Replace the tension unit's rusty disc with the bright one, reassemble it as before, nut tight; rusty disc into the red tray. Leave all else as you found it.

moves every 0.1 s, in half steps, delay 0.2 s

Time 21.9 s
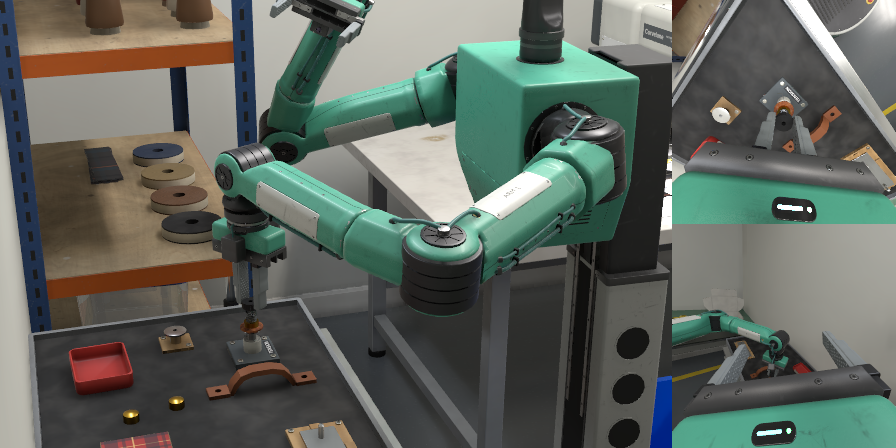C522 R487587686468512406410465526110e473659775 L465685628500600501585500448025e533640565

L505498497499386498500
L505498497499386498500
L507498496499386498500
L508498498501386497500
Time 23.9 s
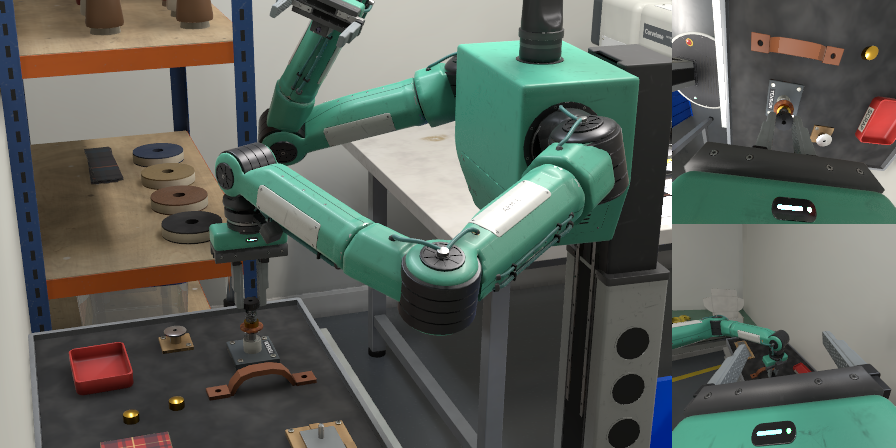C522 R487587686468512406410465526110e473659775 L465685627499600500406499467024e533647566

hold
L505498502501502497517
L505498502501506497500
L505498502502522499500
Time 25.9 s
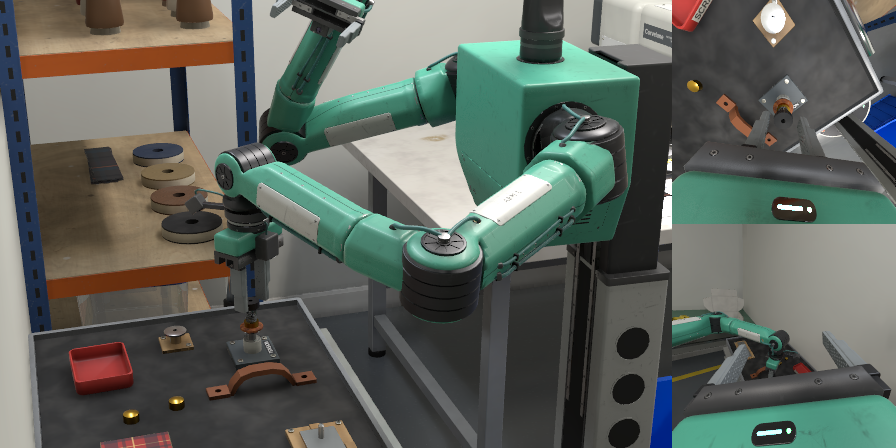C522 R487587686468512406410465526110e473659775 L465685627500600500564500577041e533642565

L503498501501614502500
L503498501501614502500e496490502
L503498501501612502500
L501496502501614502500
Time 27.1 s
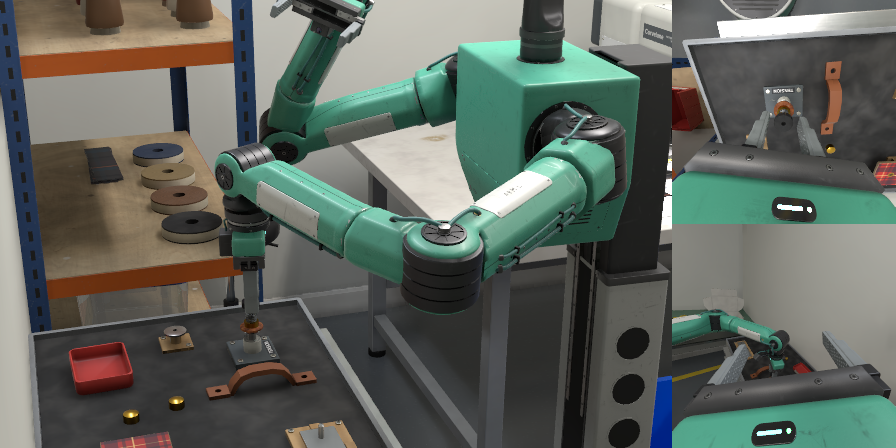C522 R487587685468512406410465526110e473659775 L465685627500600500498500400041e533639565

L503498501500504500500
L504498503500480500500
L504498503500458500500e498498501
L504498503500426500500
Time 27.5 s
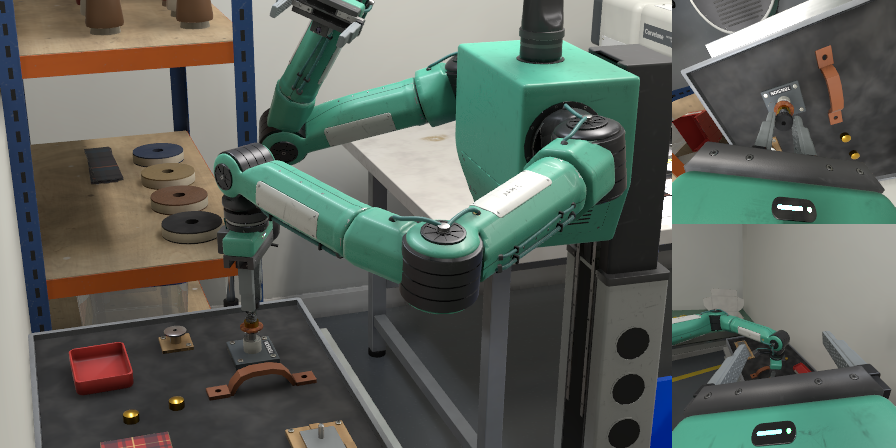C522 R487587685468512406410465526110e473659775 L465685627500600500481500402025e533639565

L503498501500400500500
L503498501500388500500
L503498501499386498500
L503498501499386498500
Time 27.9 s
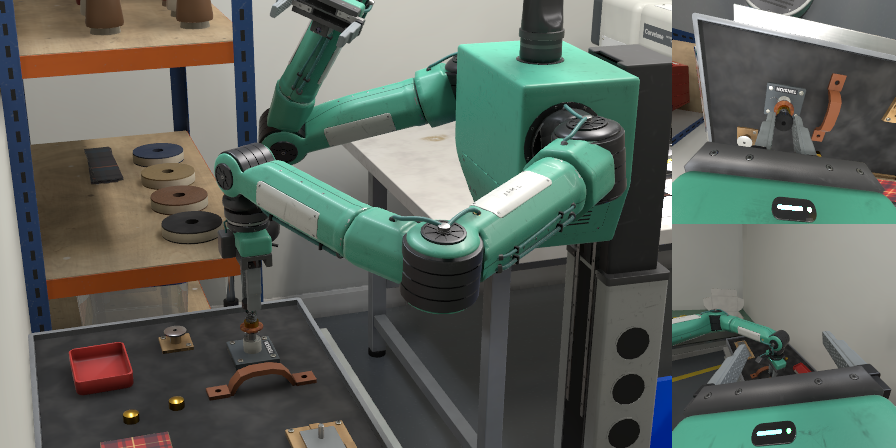C522 R487587686468512406410465526110e473659775 L465685627500600500538500408025e533639564

L504498500499386498500
L504498500499386498500
L504498498499386498500
L506498499499386498500
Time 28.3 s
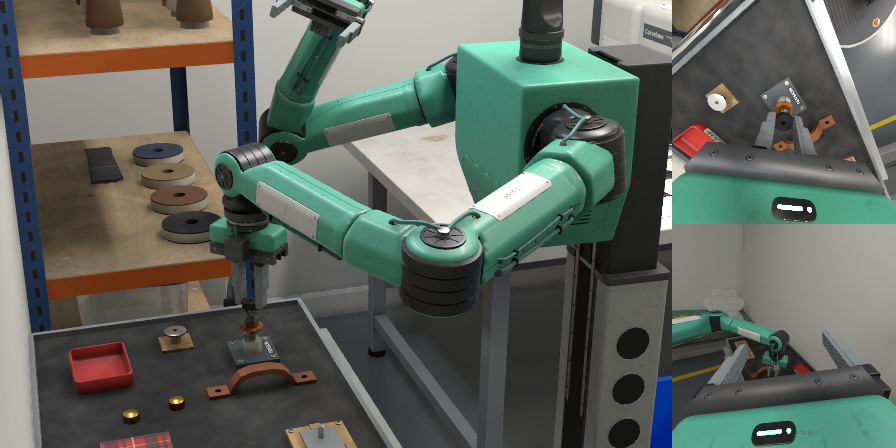C522 R486587686468512406410465526110e473659775 L465685628500600500594501466025e533640565

L506498499501386497500
L506498499501386497500e498498501
L508498498501386497500
L508498498501386497500
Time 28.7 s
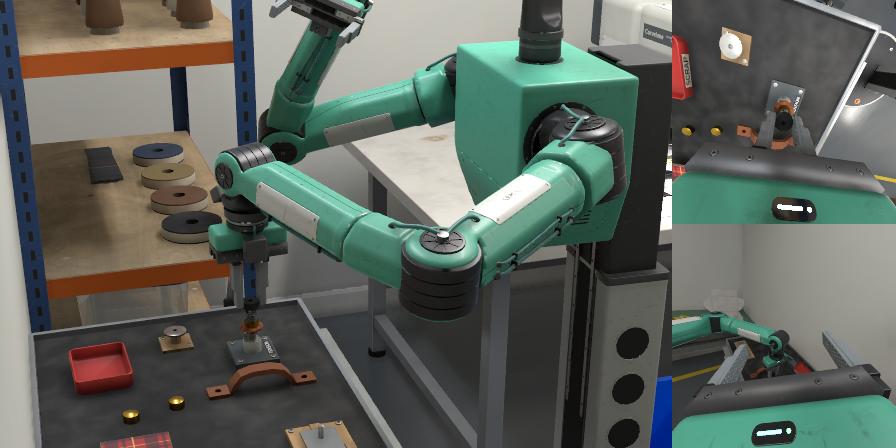C522 R486587686468512406410465526110e473659775 L464685627499600500588501547025e533642565

L509498500501386497500
L509498500500386496500
L509498500500386496500
L507498501499386498500
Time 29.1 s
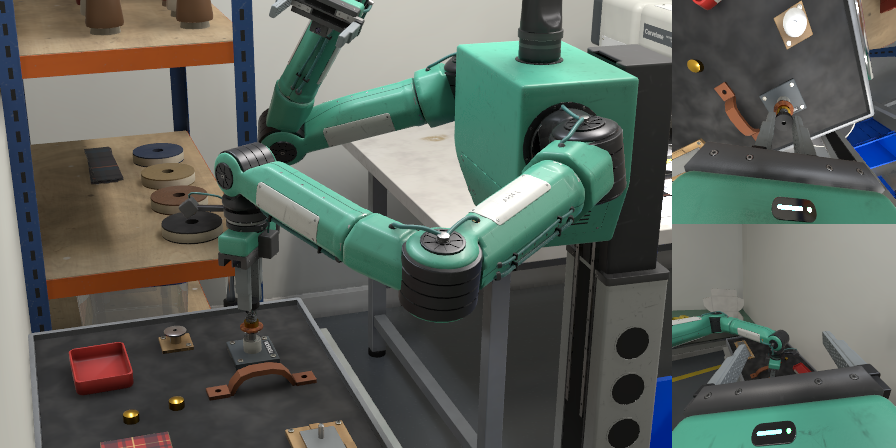C522 R486587686468512406410465526110e473659775 L464685627499600500525500597025e533642565

L507498501499386498500
L507498501501386497500
L507498501501386497500
L507498501501386497500
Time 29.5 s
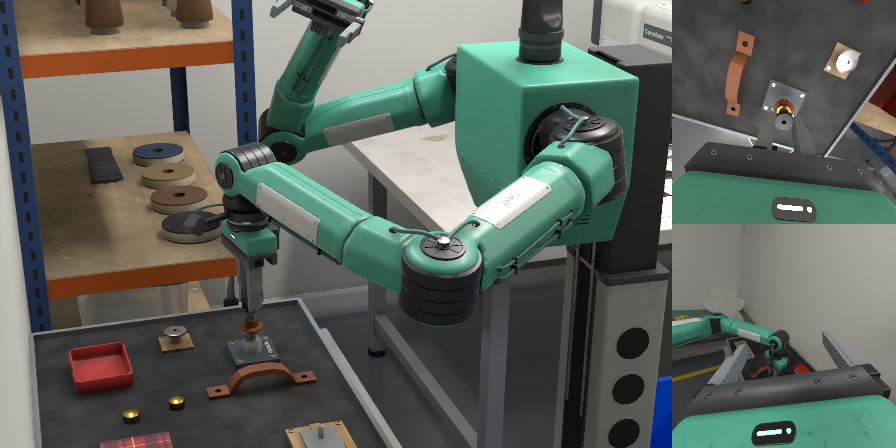C522 R487587686468512406410465526110e473659775 L465685627499600500445499583024e533644565

L507498501501386497500
L507498501501386497500
L507498501500392496500
L507498501500414496500
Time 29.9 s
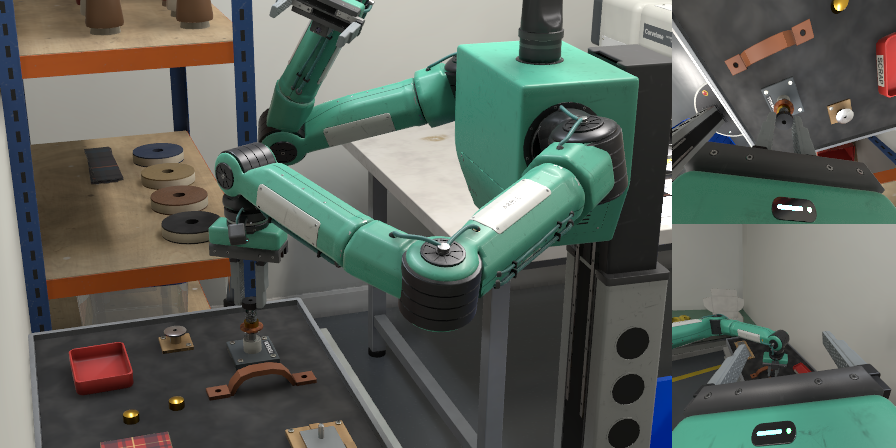C522 R486587686468512406410465526110e473659775 L465685627499600500401499515024e533646565

L507498501501440497500
L505498502499468498500
hold
hold
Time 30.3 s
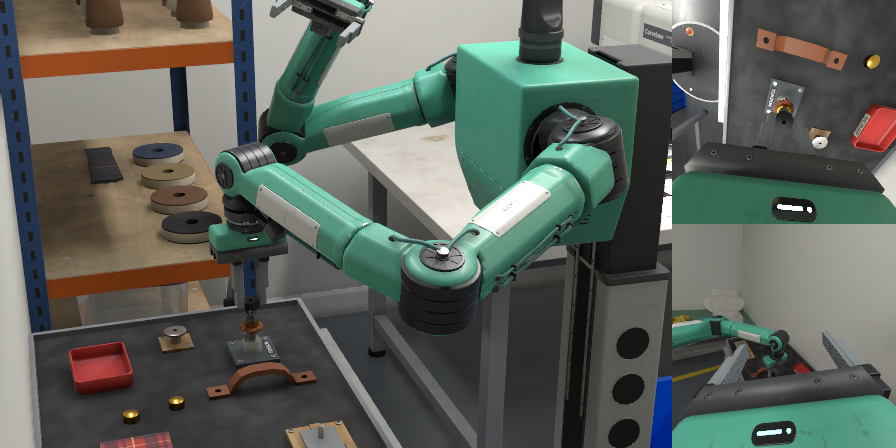C522 R486587686468512406410465526110e473659775 L465684627499600500408499460024e533647566

hold
L503498501500500500500
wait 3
L503498501500500500500
hold
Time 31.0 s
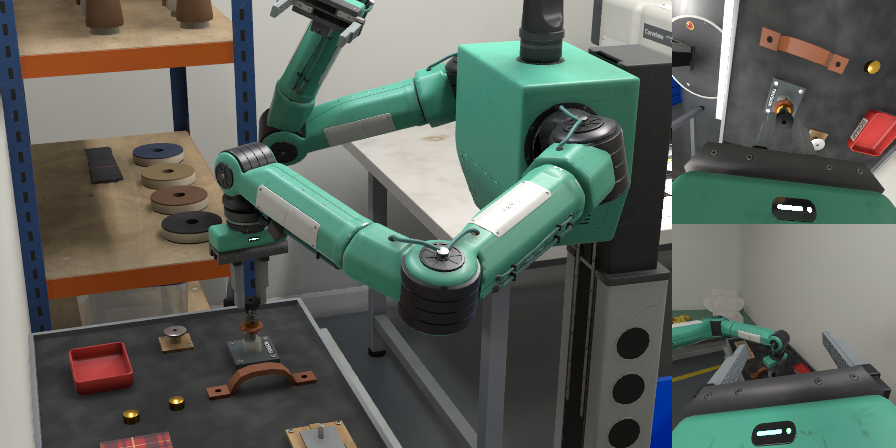C522 R487587686468512406410465526110e473659775 L465684627499600500409499458024e533647566

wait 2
L504498500500502500517
L505498502501508497500
L505498502501524497500
L504498503500542500500
L503498501501572502500
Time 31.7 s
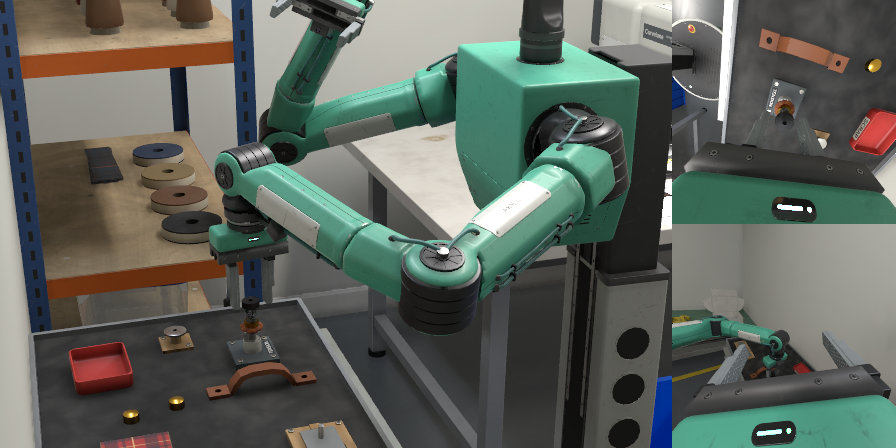C522 R487587686468512406410465526110e473659775 L465685627500600500408500462041e533647566

L503498501501598502500
L503496501498612501500
L501496502498614501500
L501498502500614500500
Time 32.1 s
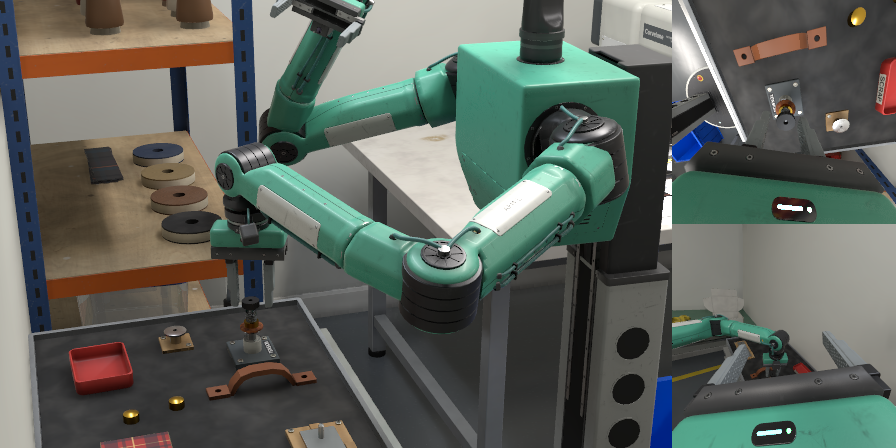C522 R487587685468512406410465526110e473659775 L465685627500600500402500518041e533646566

L501500502501614502500
L503498501501614502500
L503498501500614500500
L503498501500614500500
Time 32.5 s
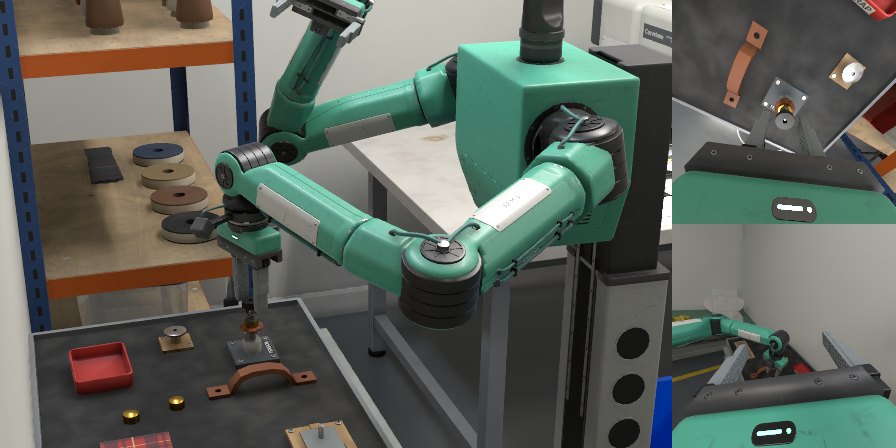C522 R487587686468512406410465526110e473659775 L465685627500600500447500585041e533645566

L501498502501614502500e499486498
L501498502501614502500
L503498501501614502500
L503498501500614500500
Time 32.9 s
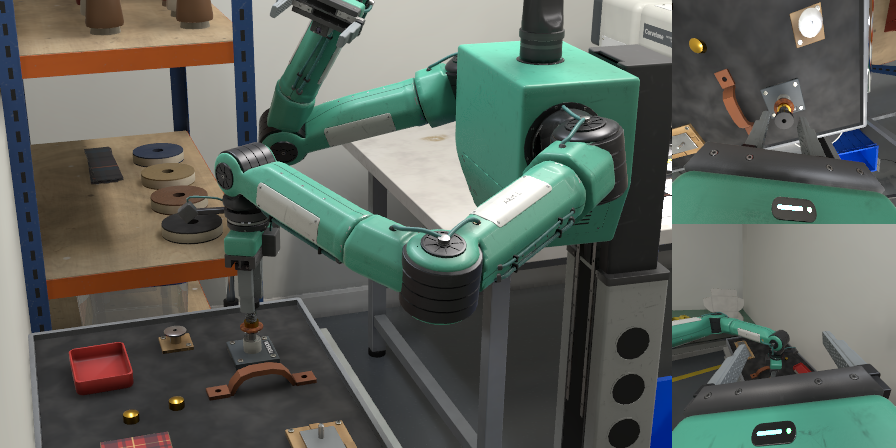C522 R487587686468512406410465526110e473659775 L465685627500600500528500596041e533643565

L503498501500612500500
L501498502500614500500
L503498501501614502500
L503498501501614502500
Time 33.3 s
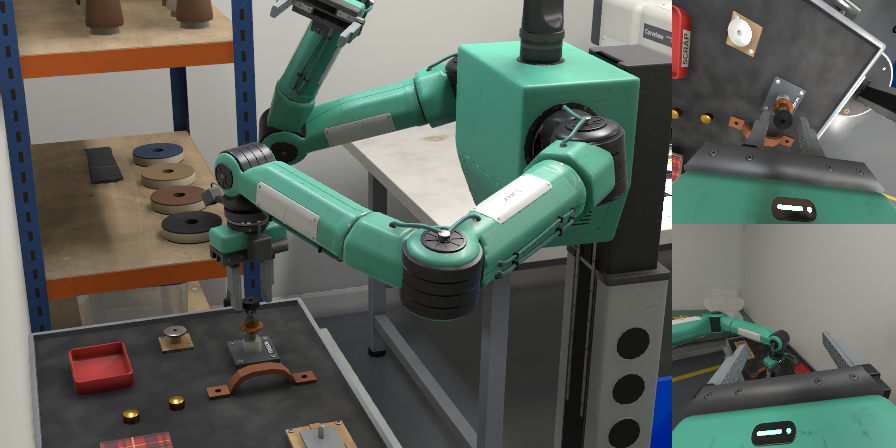C522 R487587686468512406410465526110e473659775 L465685627500600500590500545041e533642565

L503498501501614502500
L501498502500614500500
L501498502498614501500
L501498502501614502500e496490502
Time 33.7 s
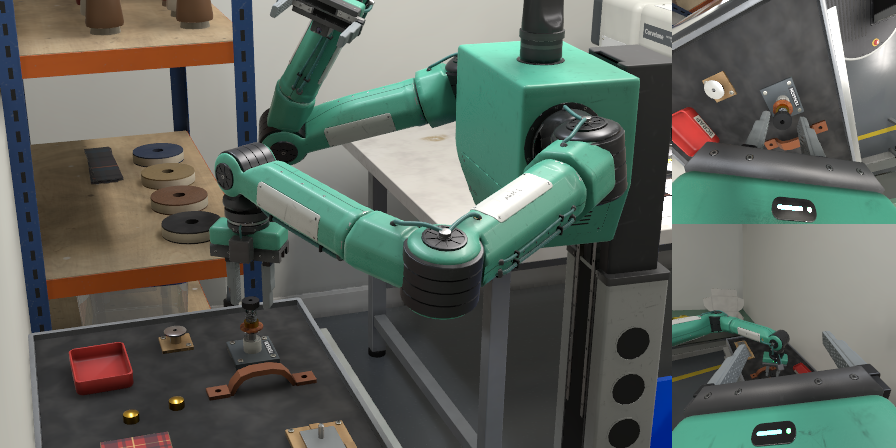C522 R487587685468512406410465526110e473659775 L465684627500600501593500463041e533641565

L503498501501614502500
L503496501500612500500
L504498503500610500500
L503498501500588500500
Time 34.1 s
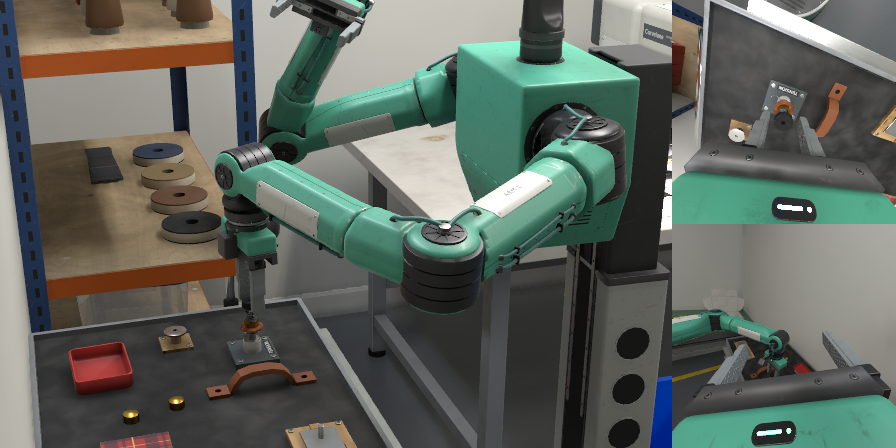C522 R487587686468512406410465526110e473659775 L465684627500600500536500407041e533639564

L503498501500560500472
L503498501500530500500
L503498501500504500500
L502498504500480500500
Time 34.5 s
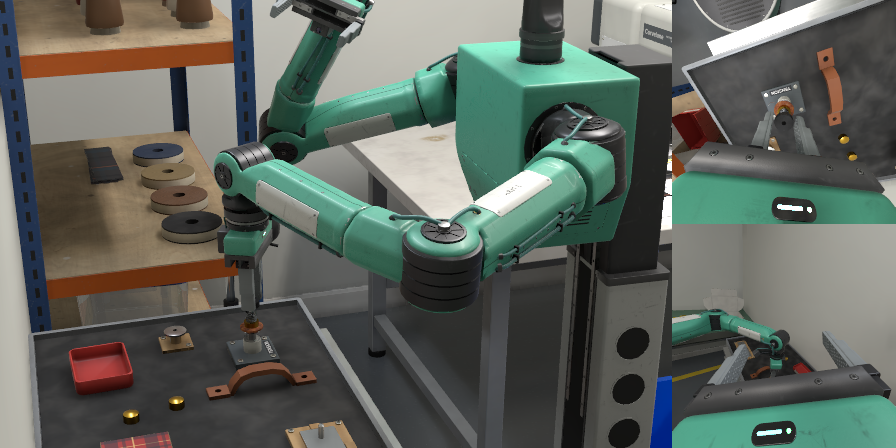C522 R487587685468512406410465526110e473659775 L465684627501600500480500402026e533639565

L501498502498458501500
L501498502500426500500
L503498501500400500500
L503498501500388500500
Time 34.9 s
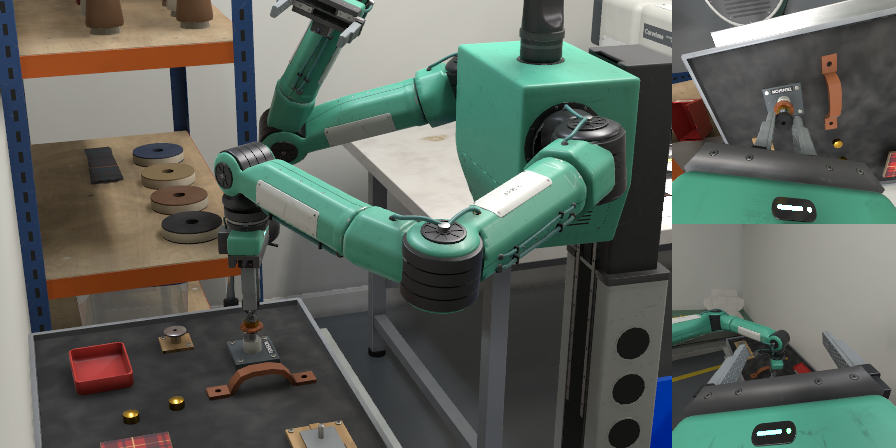C522 R487587685468512406410465526110e473659775 L465684627500600500500500400025e533639565

R503498501 L503498501500386500500
L502498499499386498500
L502498499499386498500e498498501
L504498498499386498500
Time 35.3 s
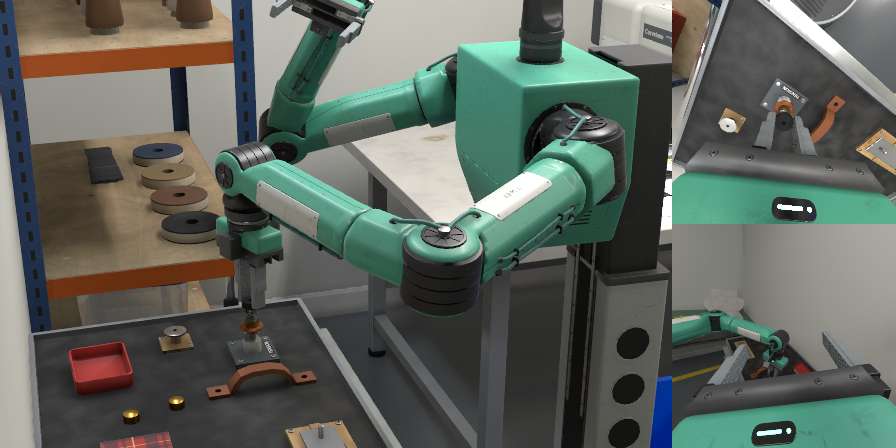C522 R487587686468512406410465526110e473659775 L465684627500600501573501431025e533640565

L504498498499386498500
L505498497499386498500
L505498497499386498500
L505498497501386497500
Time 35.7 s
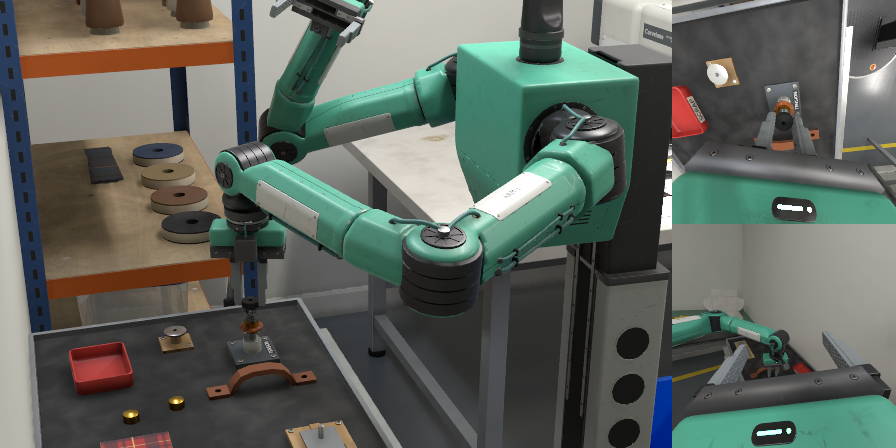C522 R486587686468511406410465526110e473659775 L465684628499600501600501507025e533640565

L508498498501386497500
L508498498500386496500
L508498498500386496500
L509498500501386497500
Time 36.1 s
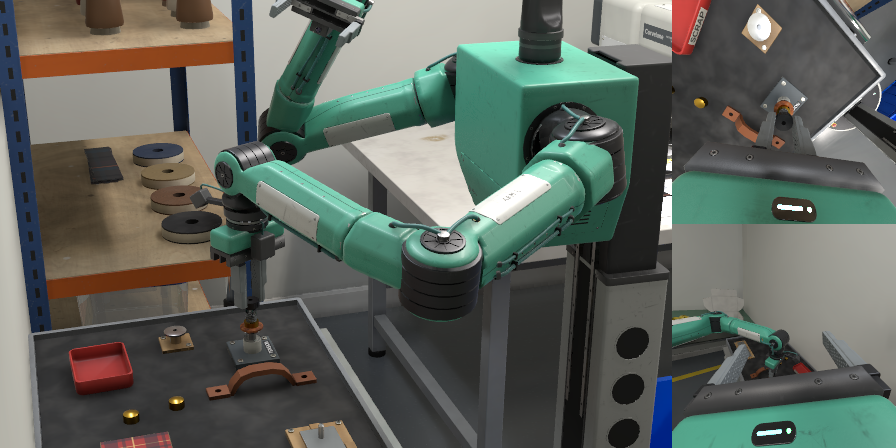C522 R486587686468512406410465526110e473659775 L464684627499600500562501579025e533642565

L509498500499386498500
L509498500501386497500
L510500502501386497500
L508500502501386497500
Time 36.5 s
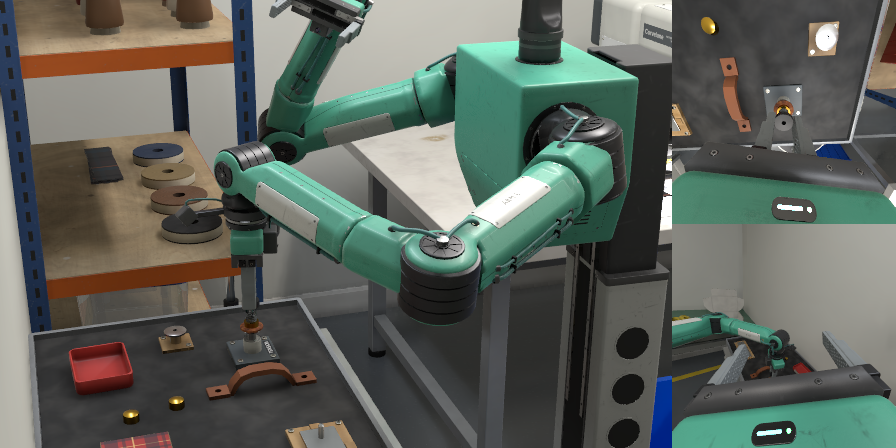C522 R486587686468512406410465526110e473659775 L464684627499600500483500599025e533643565

L508498502500388496500
L508498502500388496500
L508496502501386497500
L506496503501386497500
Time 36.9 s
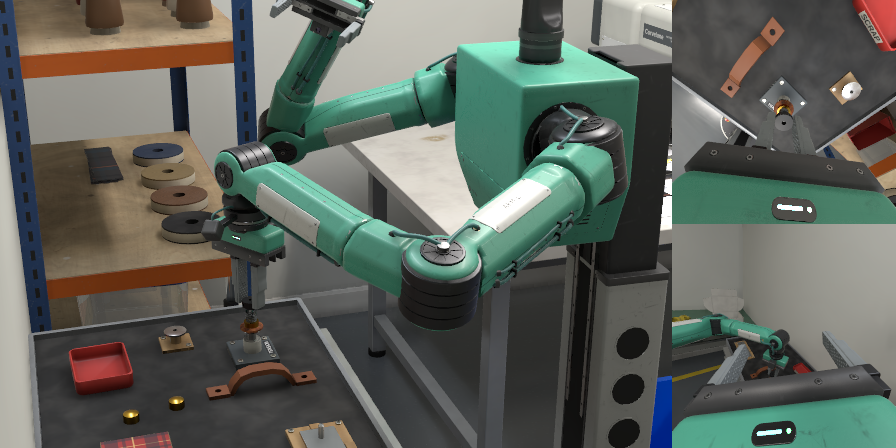C522 R487587685468512406410465526110e473659775 L464684627499600500416499554025e533645565

L506494503501392497500
L506494503499414498500e494500506
L505494504499440498500
L504494503500468500500
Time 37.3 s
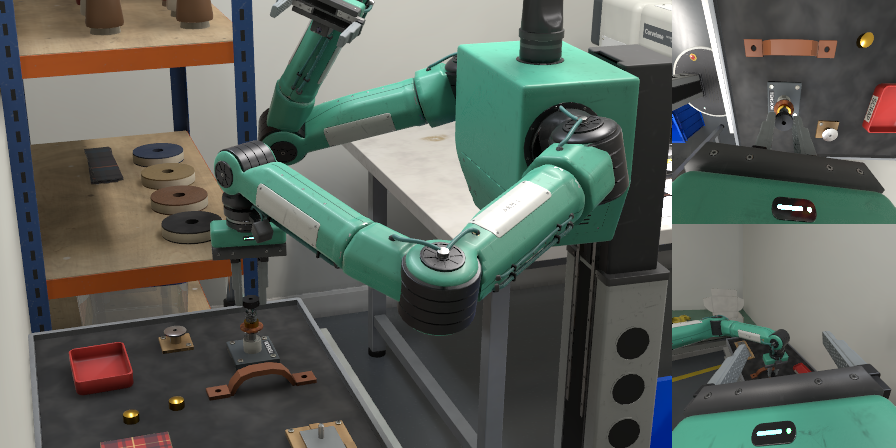C522 R487587685468512406410465526110e473659775 L465684627500600500403500477025e533647566

L504496503
hold
hold
L504474507
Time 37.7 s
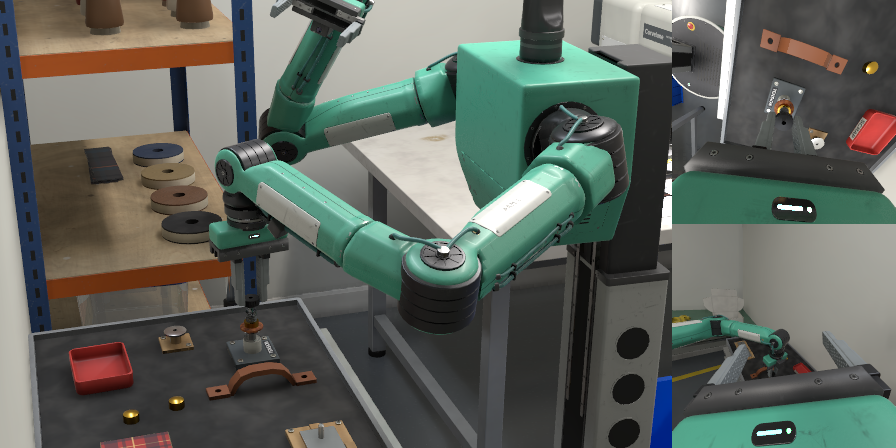C522 R487587685468512406410465526110e473659775 L465683627499600500409499458025e533647566

L503458514e485466506
L502482542e474466516
L497524567e466496529
L496554582
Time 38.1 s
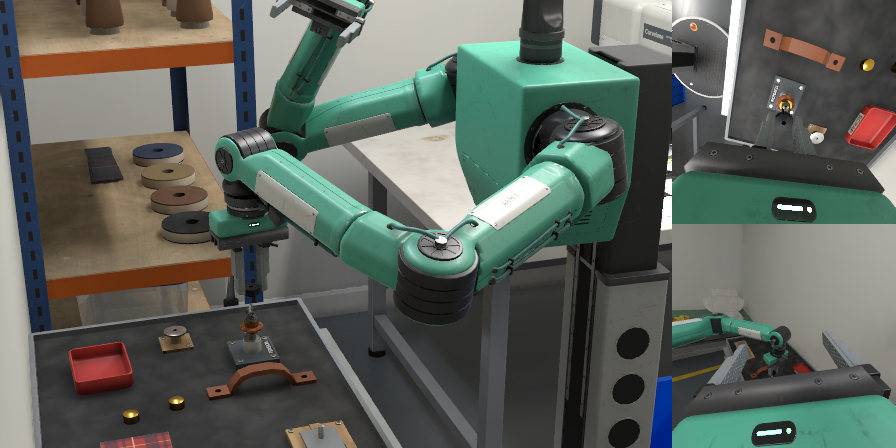C522 R487587685468512406410465526110e473659775 L465678629500600500409499458025e532644566

L495566580
L497570574
L497568567500500500500
L499562546
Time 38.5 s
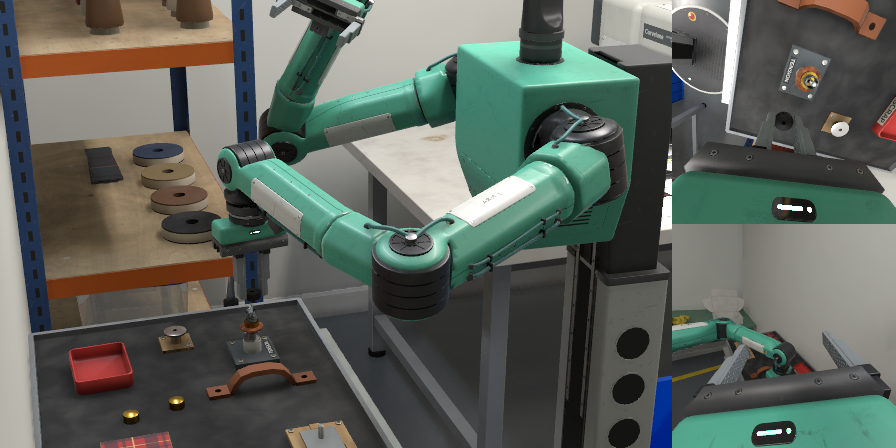C522 R486587686468512406410465526110e473659775 L464690645500600500409500458025e524646574

L500554525
L501538511
L502524504
hold
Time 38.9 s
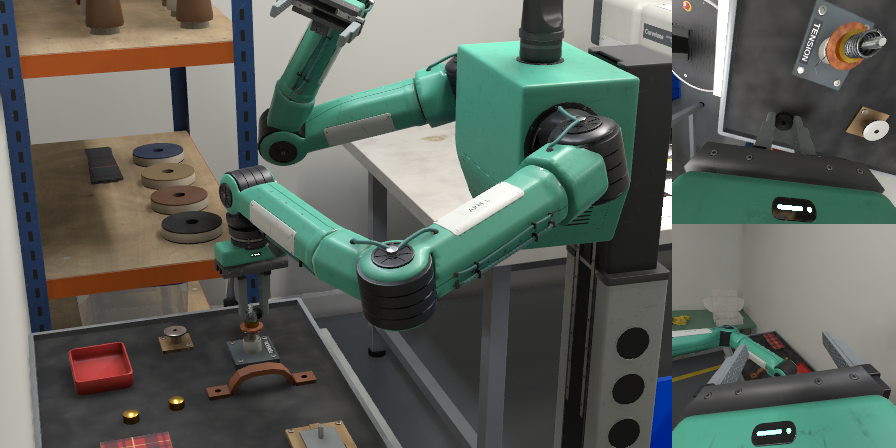C522 R487587686468511406410465526110e473659775 L463703654500600499409500458025e520653581

L502502499
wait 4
L502500499
hold
hold
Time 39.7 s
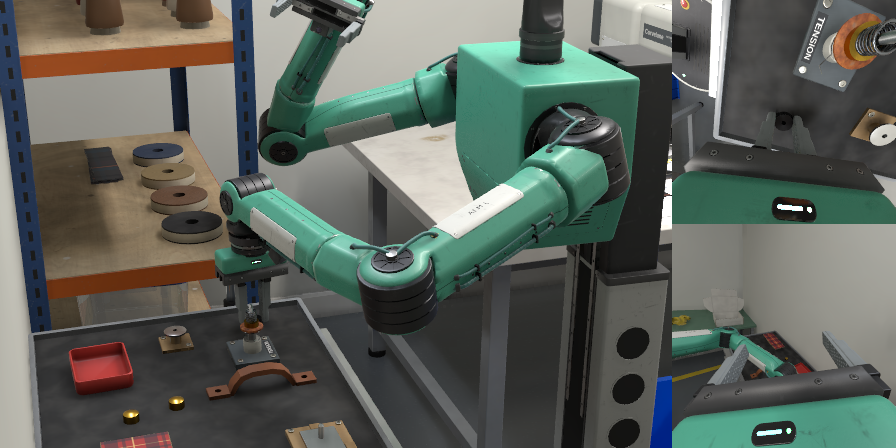C522 R487587686468511406410465526110e473659775 L463705654500600499409500458025e520655581

L502500499502500499517
hold
L502500499500500500500
hold
L504482498499504503500
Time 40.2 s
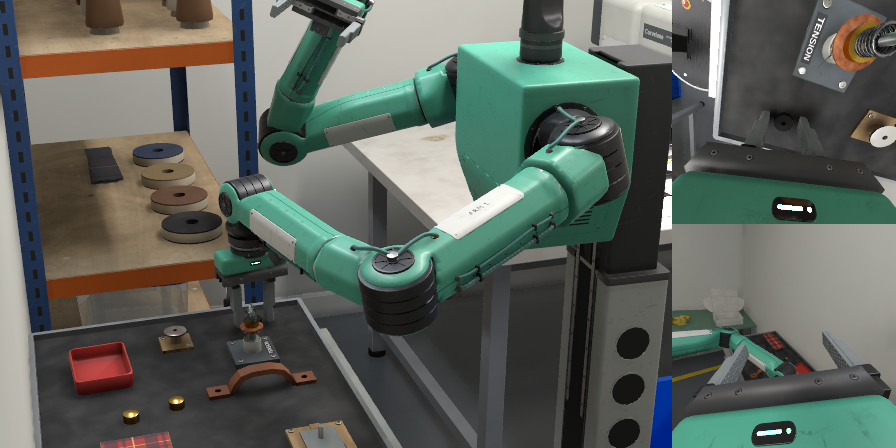C522 R487587686468512406410465526110e473659775 L463706654501600500409501458042e521655581

L504456495498512505500
L502436483497534515500
L503428467490566528500
L502432453481588537497
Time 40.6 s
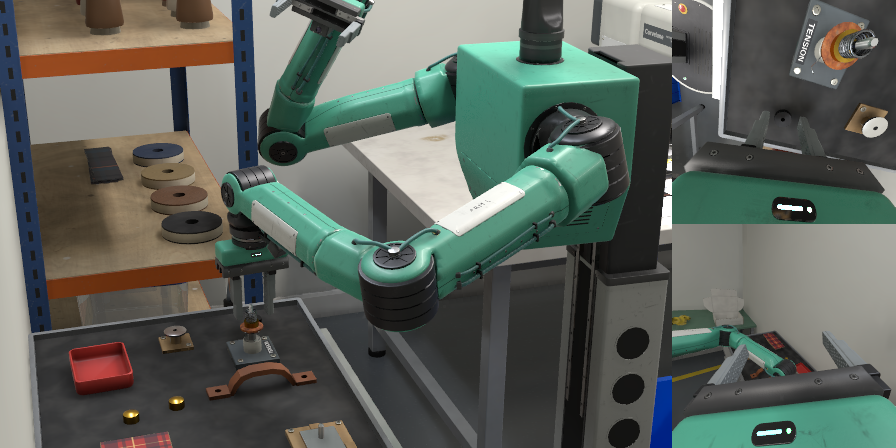C522 R487587686468511406410465526110e473659775 L463700653497600499407497465042e521653580

L503444451474596541500e549454442
L503456451467596540500e554456444
L501460452459596538500e558464447
L501460452451592535500e560468450
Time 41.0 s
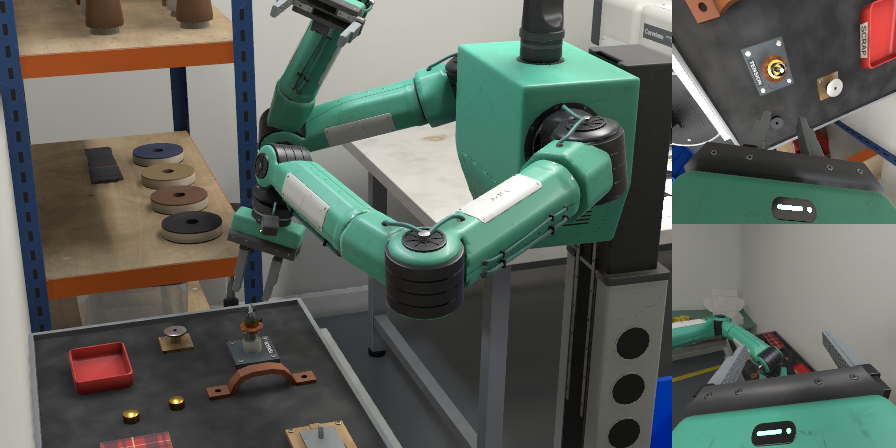C522 R487587686468511406410465526110e473659775 L463687643469595495409472529039e528644569

L501458452445586536500e561464454
L503462455442578535500
L503472460442568531500
L505490470453550523500
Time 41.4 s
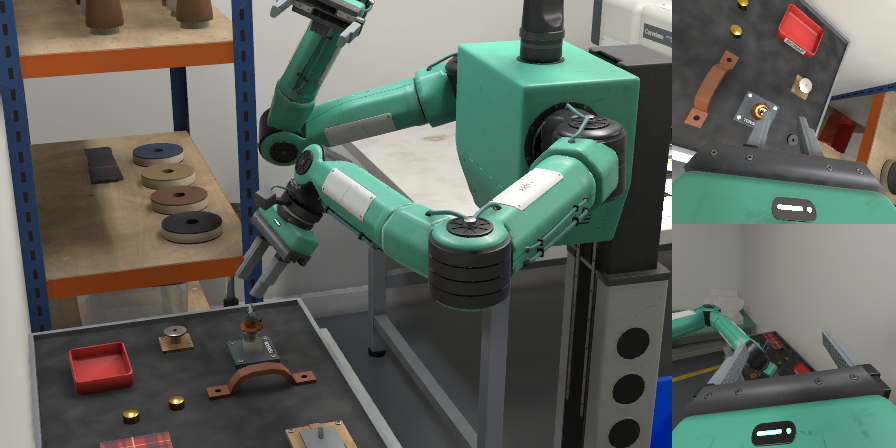C522 R487587686468512406410465526110e473659775 L463679633441580492456476586039e541635558

L502508483471528513500
L502514495488512507500
L500512500495504503500
hold
